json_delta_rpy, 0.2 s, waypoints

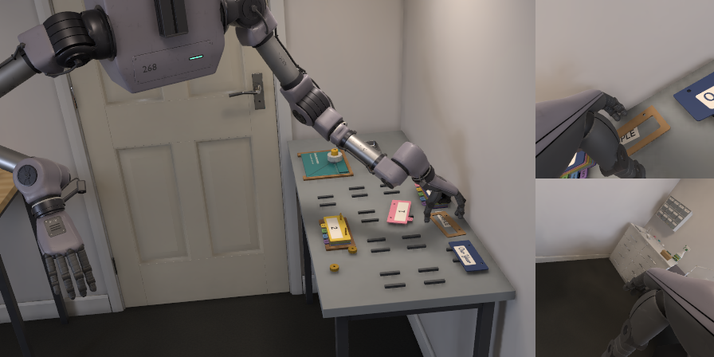R 304 -370 1028, 0 0 -100, 100 0 0, 96, tips 15 -12 123, 26 105 124, 5 106 125, -16 106 122, -40 102 103. L 390 626 831, 0 0 -100, -37 -93 0, 82, tips 15 2 124, 25 -95 125, 5 -95 125, -11 -40 66, -27 -37 60. Base. Camera 1374 -513 1709, -78 45 -45, 53 84 -8

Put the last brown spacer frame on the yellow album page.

{"left": {"position": {"x": 0.0, "y": 0.0, "z": -8.0}, "grip": 0.85, "thumb": {"thumb_x": 0.1, "thumb_y": -0.7, "thumb_z": 0.0}, "index": {"index_x": 0.1, "index_y": 0.6, "index_z": 0.0}, "middle": {"middle_x": 0.0, "middle_y": 0.5, "middle_z": 0.0}, "ring": {"ring_x": -0.2, "ring_y": 0.0, "ring_z": 0.1}, "little": {"little_x": -0.3, "little_y": 0.1, "little_z": 0.1}}, "base": {"forward": 0.0, "left": -0.1, "turn_left": 0.0}}
